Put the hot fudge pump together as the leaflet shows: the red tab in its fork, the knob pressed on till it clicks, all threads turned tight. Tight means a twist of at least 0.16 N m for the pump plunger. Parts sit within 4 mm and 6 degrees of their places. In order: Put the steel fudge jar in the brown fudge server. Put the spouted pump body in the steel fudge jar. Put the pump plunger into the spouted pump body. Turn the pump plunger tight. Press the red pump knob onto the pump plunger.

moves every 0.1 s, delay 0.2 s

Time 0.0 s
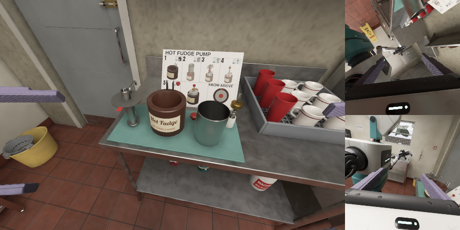C542 R565536277400507500500499600128e628573215 L452540283599507510493460591128e388596233

hold
B505500506
B518500520
B534501537
B545502548
R499501503 L499501502 B548502552
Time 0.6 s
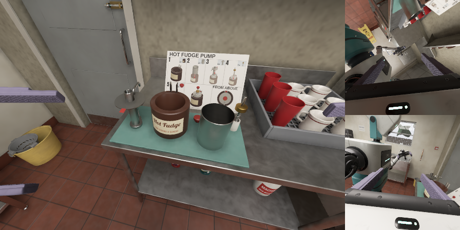C541 R565536277400507500500498600128e628573212 L452540283599507510493459591128e388596233

B543502547
B531501534
B514501516
R501499497 L501499498
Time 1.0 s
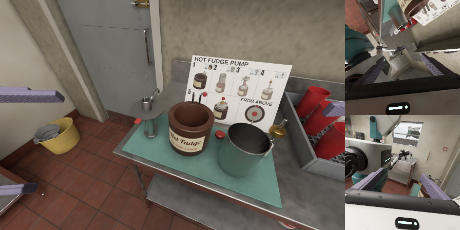C542 R564536277400507499499499600128e628573211 L452540283599507510493460591128e388596232

hold
hold
hold
hold
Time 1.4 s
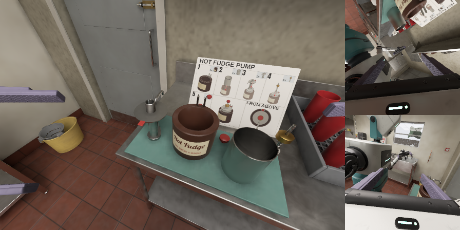C541 R565536277400507500499498600128e628573215 L452540283599507510493460591128e388596233

hold
R497506509498498501500
R492512519494496501500
R489518529490496498500e507486522
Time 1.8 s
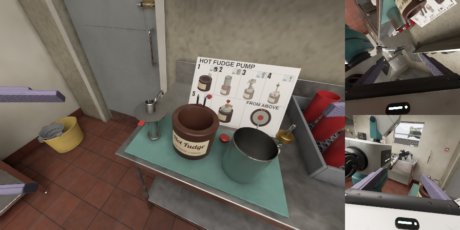C542 R564536277400507499499499600128e628573215 L452540283599507510493460591128e388596233

R487523535488497495500e503492533
R487527537484501488500e503487534
R488528536480507479500e504479530
R491525529479513472500
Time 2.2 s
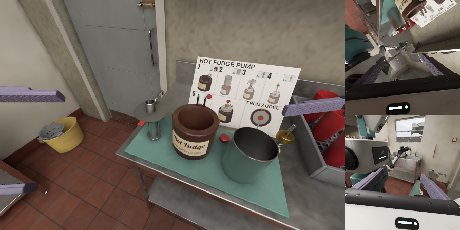C542 R559545290401511492493516599128e631568225 L452540283599507510493460591128e388596233

R495520521481518470500
R499517515484522470500
R502515510486525471500
R503513507489527473500
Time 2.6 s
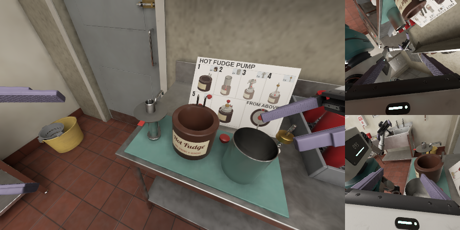C542 R556556302413550502525541588128e632558236 L452540283599507510493460591128e388596233

R503512506491529475500
R503513504493531477500
R504513503495532478500
R504513502497533479500
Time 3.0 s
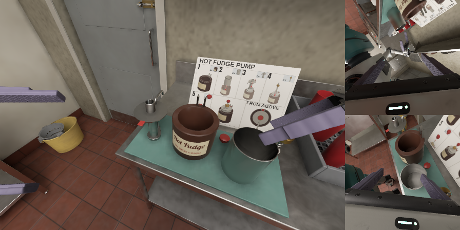C542 R557562305446581521573533559128e633549241 L452540283599507510493460591128e388596233

R503512502499533481500e486482537
R502510501500527486500e487474528
R502508500501520490500e490477520
R501505499501511495500e493486510
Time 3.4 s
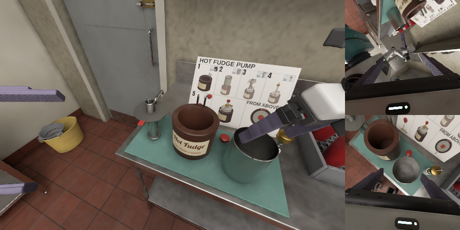C542 R559568306492593536599505511128e627540258 L452539283599507510493460591128e388596233

R500502500500504499500e498495503
hold
R500500500
hold
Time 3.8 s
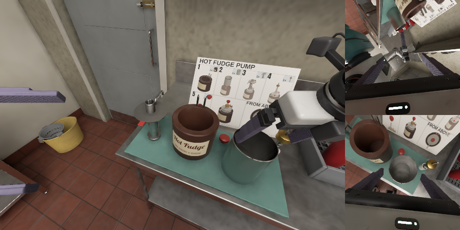C542 R559570306500593537600500500128e625537261 L452540283599507510493460591128e388596233

hold
hold
R500500499
hold
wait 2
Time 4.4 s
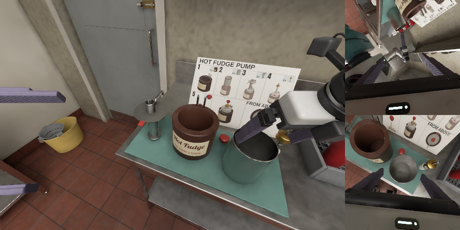C542 R559570305500593537600500500128e625537260 L452540283599507510493460591128e388596233

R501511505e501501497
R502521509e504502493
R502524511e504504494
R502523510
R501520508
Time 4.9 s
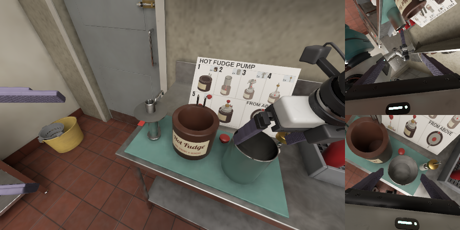C542 R559574308500593537600500500128e626537259 L452540283599507510493460591128e388596233

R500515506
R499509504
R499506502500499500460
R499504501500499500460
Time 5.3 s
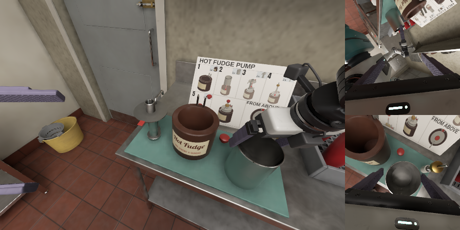C542 R560583311500593537600500500128e626540258 L452540283599507510493460591128e388596233

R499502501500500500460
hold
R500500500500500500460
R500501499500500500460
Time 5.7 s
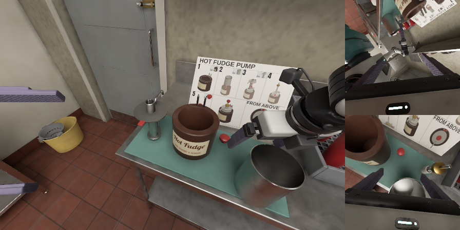C542 R560585312500593537600500501120e626541258 L452540283599507510493460591128e388596233

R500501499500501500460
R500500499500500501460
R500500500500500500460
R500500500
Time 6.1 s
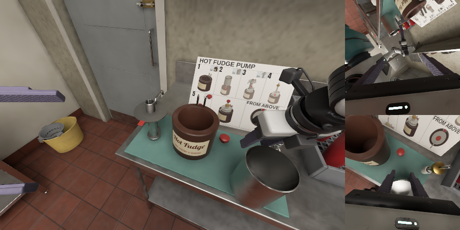C542 R560585312500593537600500501040e626541258 L452540283599507510493460591128e388596233

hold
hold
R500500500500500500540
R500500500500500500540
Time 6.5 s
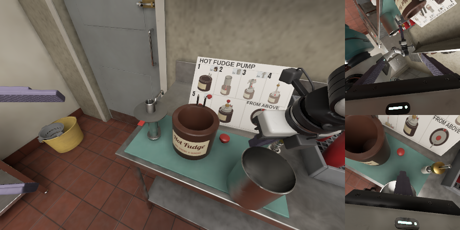C542 R560585312500593537600500501000e626541258 L452540283599507510493460591128e388596233

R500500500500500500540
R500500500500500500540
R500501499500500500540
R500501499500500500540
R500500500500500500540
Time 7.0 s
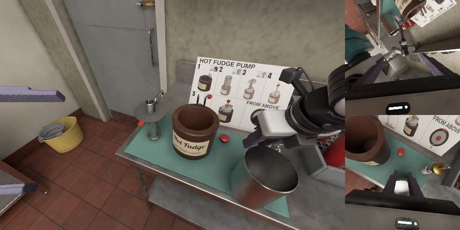C542 R560584312500593537600500501041e626541258 L452540283599507510493460591128e388596233

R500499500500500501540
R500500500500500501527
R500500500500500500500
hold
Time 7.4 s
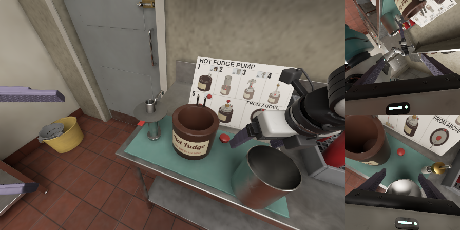C542 R560585312500593537600500501121e626541258 L452540283599507510493460591128e388596233

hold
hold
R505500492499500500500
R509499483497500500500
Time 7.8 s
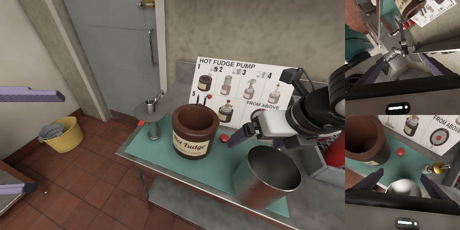C542 R560585312500593537600500501128e626541258 L452540283599507510493460591128e388596233

R508499478496500500500
R505500477496500500500
R503500478496500500500
R501500479497500500500
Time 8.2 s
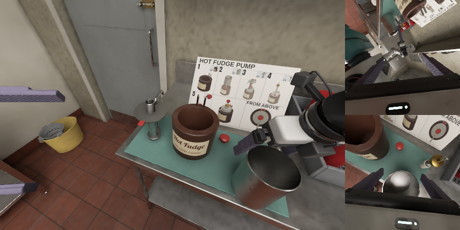C542 R562584305500594533600500501128e629540254 L452540283599507510493460591128e388596233

R500501483497500500500
R500501488
R500500492
R500500494499500500481
